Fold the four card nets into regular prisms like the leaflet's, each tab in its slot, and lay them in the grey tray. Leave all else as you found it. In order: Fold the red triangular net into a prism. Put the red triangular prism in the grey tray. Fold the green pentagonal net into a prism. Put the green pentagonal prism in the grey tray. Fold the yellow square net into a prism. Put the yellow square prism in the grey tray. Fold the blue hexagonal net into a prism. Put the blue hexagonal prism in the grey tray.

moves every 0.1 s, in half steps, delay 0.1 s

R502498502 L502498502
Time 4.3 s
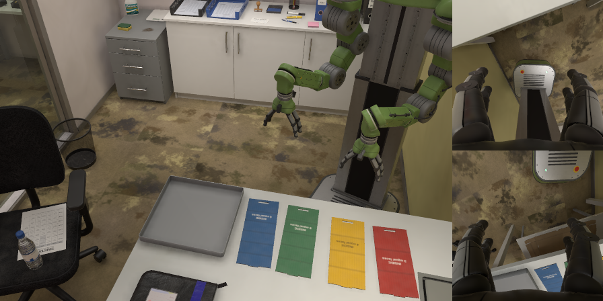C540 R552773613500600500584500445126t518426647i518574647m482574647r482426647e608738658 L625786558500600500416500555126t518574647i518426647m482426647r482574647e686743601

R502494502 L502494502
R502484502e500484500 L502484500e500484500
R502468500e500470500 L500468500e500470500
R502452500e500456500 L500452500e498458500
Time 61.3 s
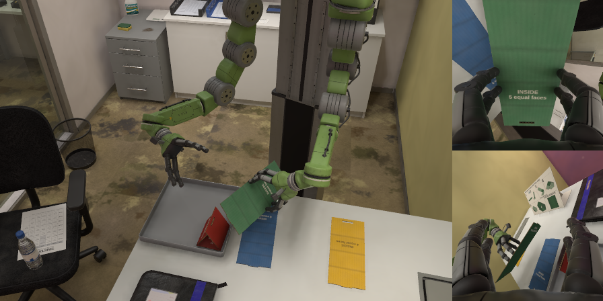C540 R463733509559510420443576468126t519426647i518574647m482574646r482426647e486723607 L524762506439568541452427549095t518556648i518445647m482445647r482558647e586708553

R484452490505496464500 L456460513511518530500
R486458492503496470500 L456460513511518530500
R490468494503498476500 L456460513511516530500
R496482498500498486500 L456460513511516532500
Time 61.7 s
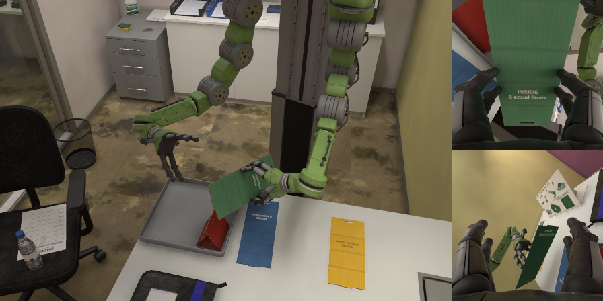C540 R459723507563497422465588469126t519426647i518574647m482574646r482426647e481720603 L514753509433550554476416548095t518556648i518445647m482445647r482558647e583706545

L456460513511518532500
L456460511513518530500
L454460511513518530500
L454460513511516530500
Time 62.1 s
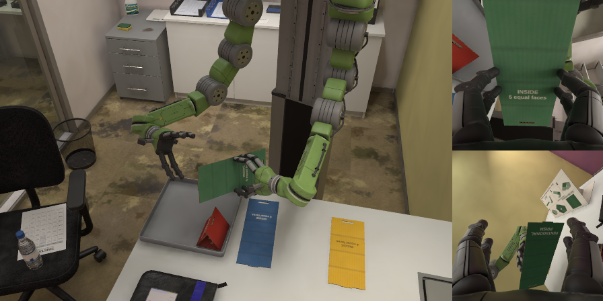C540 R459721506563493423471590469126t519426647i518574647m482574646r482426647e480719603 L505745511431530566501409542095t518556648i518445647m482445647r482558647e578704537

L456462513509516530500
Re498496498 L464468511509514524500e465498467
L474474509508510518500e471504475
Re498500498 L486486508504506510500e484506488
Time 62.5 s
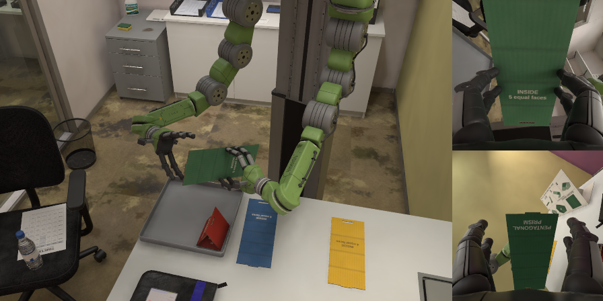C540 R458721506563493422471590469126t519426647i518574647m482574646r482426647e480719603 L496737513436511576524409533095t518556648i518445647m482445647r482558647e570702529

hold
L502496502
hold
hold
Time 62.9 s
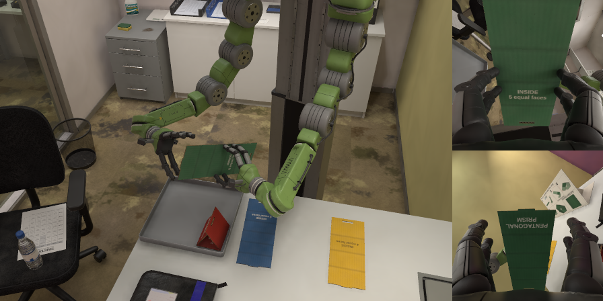C540 R459721506563493423471590469126t519426647i518574647m482574646r482426647e480719603 L493735514438507578529409531095t518556648i518445647m482445647r482558647e568702528

hold
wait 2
R504498500 L504500502
hold
hold
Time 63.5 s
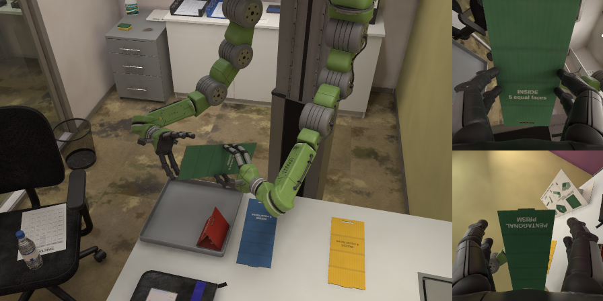C540 R459721506563493423471590468126t519426647i518574647m482574646r482426647e480719603 L494735514437507578529409531095t518556648i518445647m482445647r482558647e568702528

hold
R510496494
R518494484
R525492477
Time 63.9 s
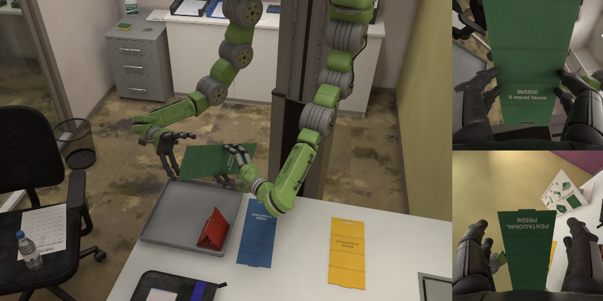C540 R460721505563493423471590468126t519426647i518574647m482574646r482426647e480719602 L494735514437507578529409531095t518556648i518445647m482445647r482558647e568702528

R527492475502500502500
R525494477
R518496482
R512498488
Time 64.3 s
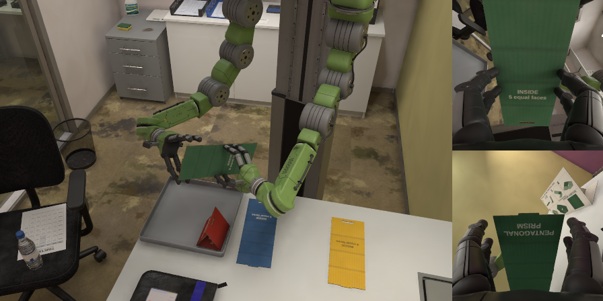C540 R464720500563494423470590469126t519426647i518574647m482574646r482426647e482719601 L494735514437507578529409531095t518556648i518445647m482445647r482558647e568702528

R508498492
R506498498
hold
R502498502
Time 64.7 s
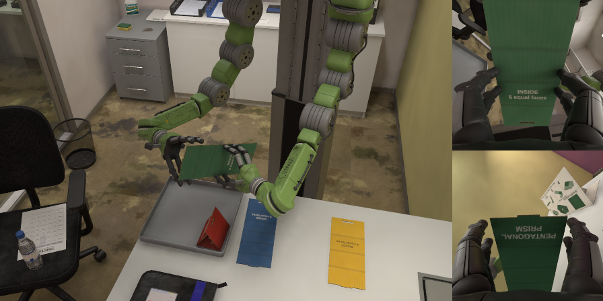C540 R466720498563494423470590469126t519426647i518574647m482574646r482426647e482719600 L494735514437507578529409531095t518556648i518445647m482445647r482558647e568702528

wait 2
R498500504t500506500i500495500m500493501r500505500
R496502506t500512500i500489500m500488500r500511500
Rt500512500i500489500m500488500r500511500
Rt500510500i500490499m500497500r500510499
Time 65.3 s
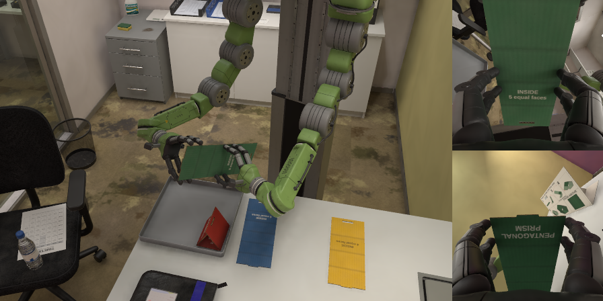C540 R465720499563494423470590469117t519434647i518567647m482566647r482433647e482719600 L494735514437507578529409531095t518556648i518445647m482445647r482558647e568702528

Rt500502502i500494502m500492503r500506502
Rt500512504i500477505m500475505r500522505
Rt500523504i500460504m500457502r500538503
Rt500528503i500457502m500456501r500543502
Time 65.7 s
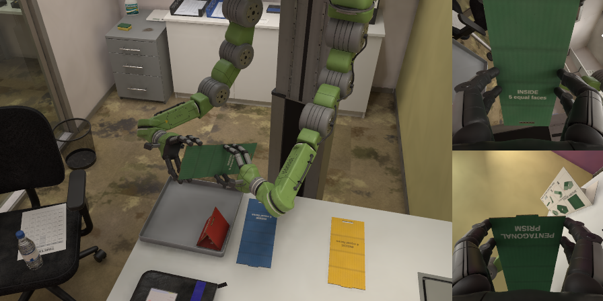C540 R465720499563494423470590469115t519434647i518565647m482565647r482434647e482719600 L494735514437507578529409531095t518556648i518445647m482445647r482558647e568702528

Ri500459501m500457500r500544501
L502498502
Lt500477500
L504498500t500484501i500529499m500529499r500468499
L506498498t500498500i500508501m500508501r500490501
L506498498t500508499i500493500m500493500r500504500
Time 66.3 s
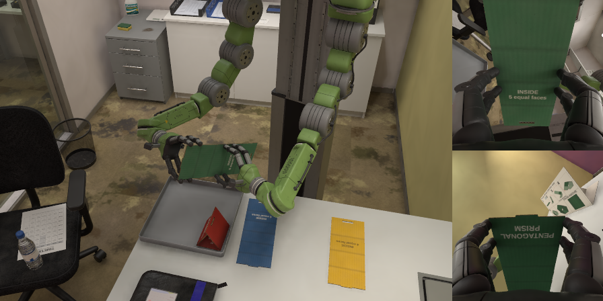C540 R465720499563494423470590469113t519435648i518564648m482564648r482435647e482719600 L494735514438507578529409531095t518556648i518445647m482445647r482558647e568702528

L506498498t500509498i500490499m500490499r500507499
L506498496t500509498i500489498m500489498r500508499
L508498494t500503499i500494499m500494499r500505499
L512498488i500499500m500499500
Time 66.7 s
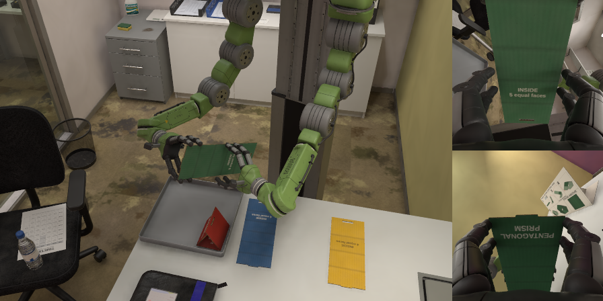C540 R465720499563494423470590469113t519435648i518564648m482564647r482435647e482719600 L495735513437507578529409531113t518565646i518436647m482436646r482564647e569702528

L516496484
L512496488i500501500r500499500
hold
hold
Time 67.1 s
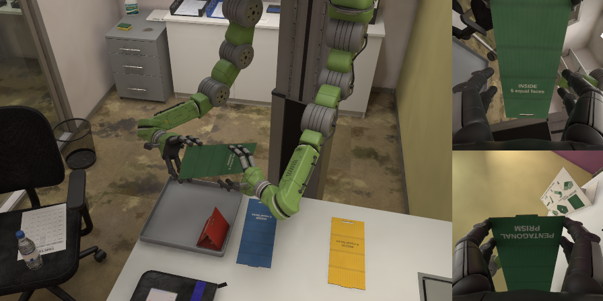C540 R465720499563494423470590469113t519435648i518564648m482564647r482435647e482719600 L497735510437507578529409531113t518565646i518436647m482436647r482564646e569701525

hold
hold
R498496498498504500500 L508482496492498500500t500497501i500503500m500502500r500497500
R494492494496506502500 L514466488484494498500t500491501i500509500m500508500r500491500
R490488492494508504500 L520448484476490493500t500488500i500512500m500511500r500487500
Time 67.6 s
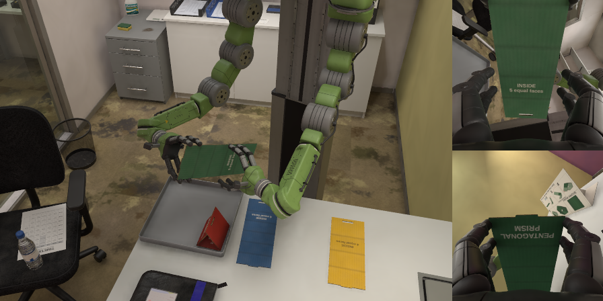C540 R464720498562494422470590469113t519435648i518564648m482564647r482435647e482719600 L498733509437510577528411535110t518563646i518438647m482437647r482562646e569700526

R484484492494510504500 L524442487470490491500t500490500i500512500m500511500r500487500
R480484492494512504500 L524442491466490491500t500494500i500512500m500511500r500487500
R480484492494512504500 L520448494466488493500t500496500i500512500m500512500r500487500
R480484492494512504500 L518456498466488493500t500495500i500512500m500512500r500487500
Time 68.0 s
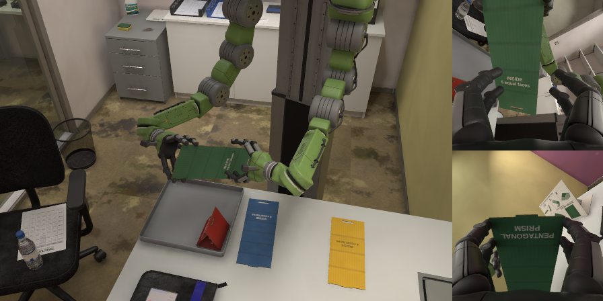C540 R461717496557492418465588467113t519435648i518564648m482564647r482435647e482719600 L502722506432529567519419555084t518552647i518452647m482450647r482547646e575698533

R478484492494512506500e498498498 L516462502466490491500t500493500i500512500m500512500r500488500e517506536
R478484492492512506500e498496498 L516472506466490491500t500492500i500512500m500512500r500488500e515508538
R480484492492512504500 L514478508466490493500t500491500i500512500m500512500r500489500
R480484492494512504500 L514484510466488493500t500491500i500505500m500511500r500495500
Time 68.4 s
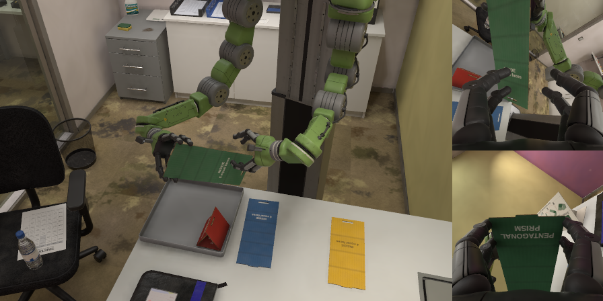C540 R456714493550490414459585466113t519435648i518564648m482564647r482435647e481719600 L505716506429548551509434575062t518544647i518466647m482464647r482533646e580699542

R480484492494514504500 L512490510468488491500t500488500i500505500m500505500r500495500
R480484492494514504500 L508498508468488491500t500488500i500504500m500505500
R480486492494512504500 L506504506466490491500t500498499i500505499m500505499r500495499
R480484490492512506500 L502510502466490491500t500491498i500517496m500517496r500484496
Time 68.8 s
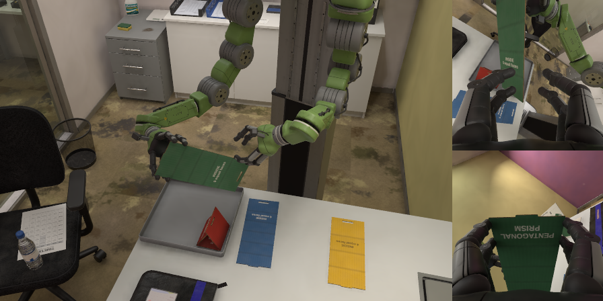C540 R451711491543487411454582466113t519435648i518564648m482564647r482435647e481719600 L507715507429563532498453588042t518530647i518472647m482472647r482527646e583701551

R480484490492512506500 L498514500466488491500t500496500i500501500m500501500r500500501
R480484492494512504500 L494520494466488491500t500492499i500507498m500508498r500493498
R480484492494512504500 L490522490466488491500t500500501i500492502m500492502r500508502
R480484492494512504500 L484526484466488493500i500495501
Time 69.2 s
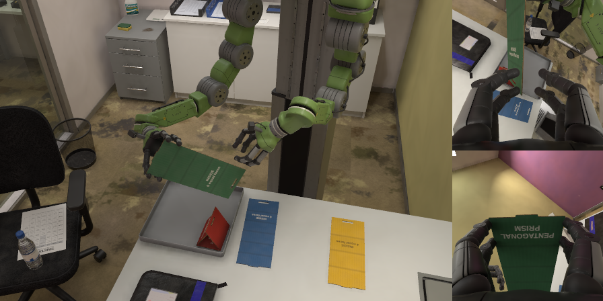C540 R447708489536484408449579466113t519435648i518564648m482564647r482435647e481718599 L506719505432572510489476596029t518524646i518480645m482480645r482520645e585706558

R482486492494512504500 L480526482466488493500
R490492496 L486518486478492496500
R498496498498504502500
hold
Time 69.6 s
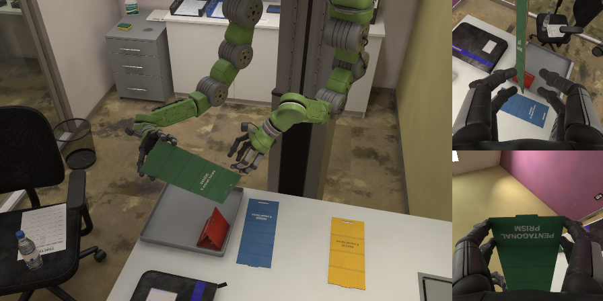C540 R443706487531482407445576467113t519435648i518564648m482564647r482435647e481718599 L503724501435575492482495598036t518526646i518475646m482474647r482526647e585710562

hold
hold
hold
R492494498498504502500 L486512484486496496500t500497500i500502500m500503500r500497500
R484488494496508502500 L471526469472490493500t500495500i500504500m500505500r500495500
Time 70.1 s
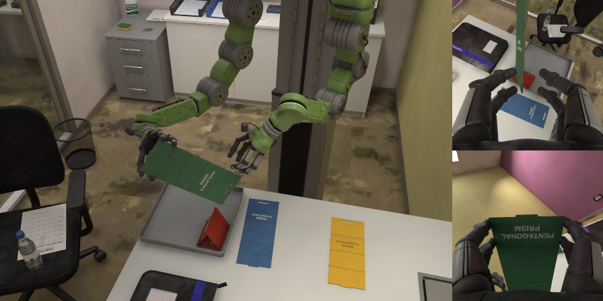C540 R443706487530481406444576467113t519435648i518564648m482564647r482435647e481718599 L503723501435575492482495598036t518526647i518474646m482474647r482526647e585710562

R486490494496508502500 L467532469466488491500m500505500
R494494498496504502500 L472530477466488493500t500495500i500504500m500505500r500495500
L476530485476492495500t500495500i500504500m500505500r500495500
L476530489t500495500i500504500m500505500r500495500
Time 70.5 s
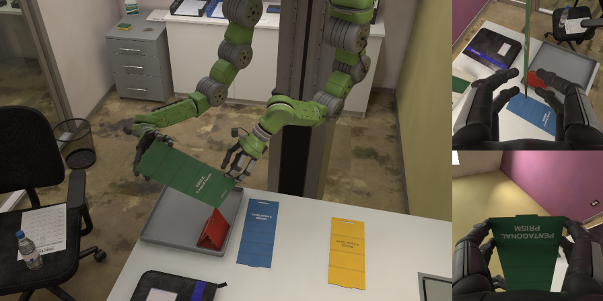C540 R440705486526480406442574467113t519435648i518564648m482564647r482435647e480718598 L497729495440575472475515596027t518521646i518478646m482479647r482521647e583714562

R504496502 L480526490496498500500t500495500i500504500m500505500r500495500
L486520492t500495500i500504500m500505500r500495500
L492510496t500495500i500504500m500505500r500495500
Lt500495500i500504500m500506500r500495500
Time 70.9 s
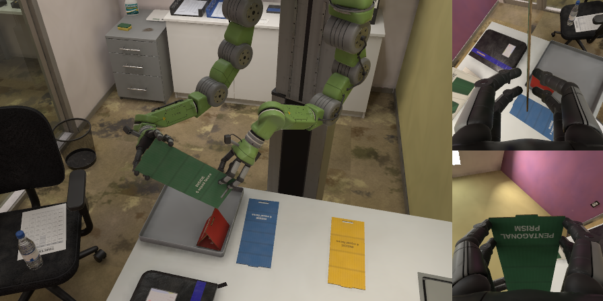C540 R441704486526479406441574467113t519435648i518564648m482564647r482435647e480718598 L492735492442574467474520594016t518514646i518483646m482484647r482516647e582716562

Rt500526502i500459501m500458500r500545501 L502500502t500495500i500504500m500506500r500495500
Lt500495500i500504500m500506500r500495500
Lt500495500i500504500m500506500r500495500
R502498504 L502498500498502500500t500495500i500504500m500505499r500495500
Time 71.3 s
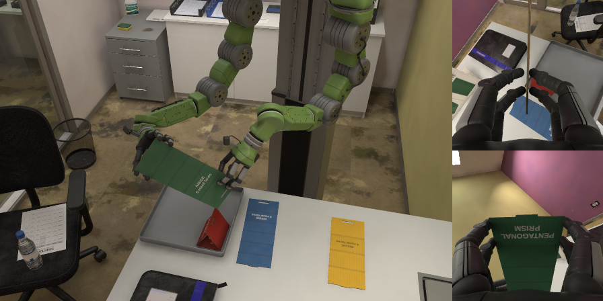C540 R441704486526479406441574467113t519435648i518564648m482564647r482435647e480718598 L492736492441574467474521594006t518509647i518487646m482491647r482510647e582716562

R500500512504496502500 L502498500490512496500t500501500i500504500m500501499r500495500
R498504522506492502500 L502498500482524490500i500504500r500500499
R497510534510486504500 L502498502470536483500t500494498i500506498m500509497r500492497
R499516542514484506500 L502498502462546479500t500484493i500518491m500522489r500480489
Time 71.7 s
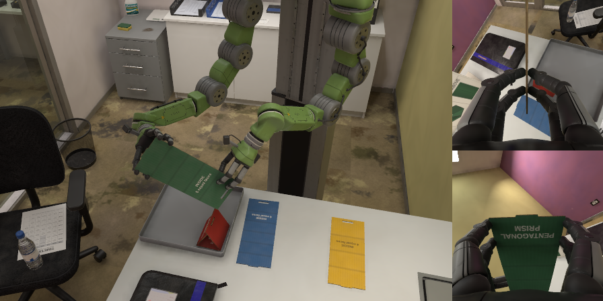C540 R440705488529481406441574467113t519435648i518564648m482564647r482435647e479718599 L492736492441574468482527595002t518508647i518490647m482491647r482508647e582716562

R505520546514482508500 L500498502458552477500t500476487i500529482m500533480r500468480
R513524544514482508500 L500498502458554477500t500476485i500533478m500535477r500464476
R519528540514482508500 L500496502458554479500m500534477
R525532537514482508500 L500494500458554479500
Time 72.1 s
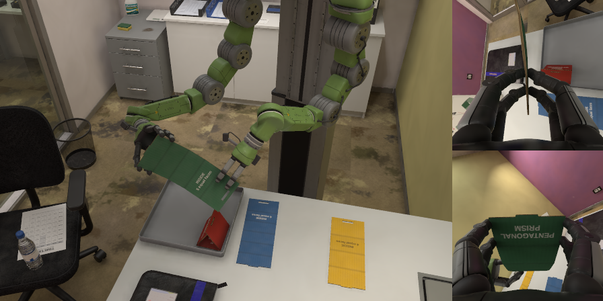C540 R440709497540491409441574467113t519435648i518564648m482564647r482435648e477717601 L492736492442575467520552583000t518505646i518492646m482494646r482507646e581717562

R533538533514480506500 L500494500456552477500i500532479
R539540529514482506500 L500496502456552477500
R544542523514482506500 L500496502458552477500
R548542517512484508500 L500496502458554479500
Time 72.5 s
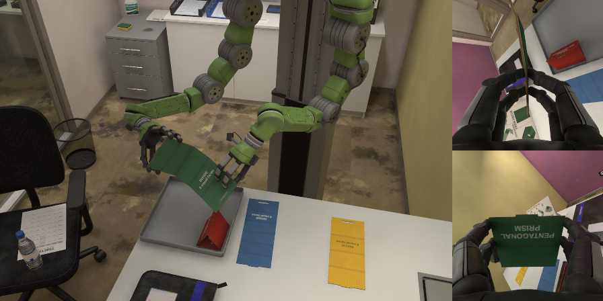C540 R446716504551502414442574467113t519435648i518564648m482564647r482435647e477717603 L492736492442574467556566550000t518504646i518492646m482494646r482507646e581718561

R552542511512484508500 L500496502458554479500
R554542505512484508500 L500498502458554477500
R556540497514482506500 L500498502458552477500r500466477
R558538491514484506500 L502498502458554477500
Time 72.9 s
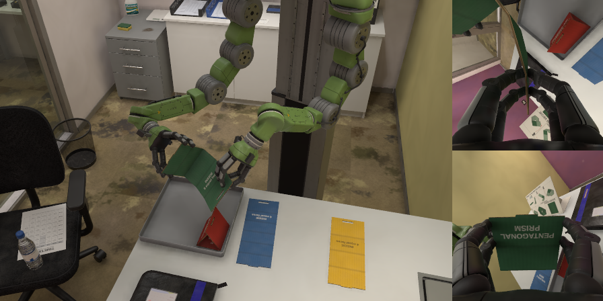C540 R455725507560512421441574467113t519435648i518564648m482564647r482435647e480719603 L492736492442574467577563505000t518504646i518492646m482494646r482507646e581719561

R560536485512484508500 L502498502458554477500
R562534479512484508500 L502498504458554477500
R561532473512484508500 L502498504458552477500
R553526475512486506500 L500498502458552477500
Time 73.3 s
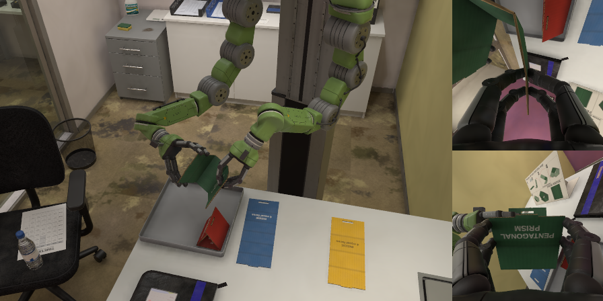C540 R467734504568522430442574467113t519435648i518564648m482564647r482435647e482719601 L492736492442574467580544459000t518504646i518492646m482494646r482507646e580720561

R520512500510488506500 L500500502464546481500
R485498532510490506500 L502498502470538483500
R465492551508490506500 L502498502472534485500
R465494559508488506500 L502498504470536483500i500531480
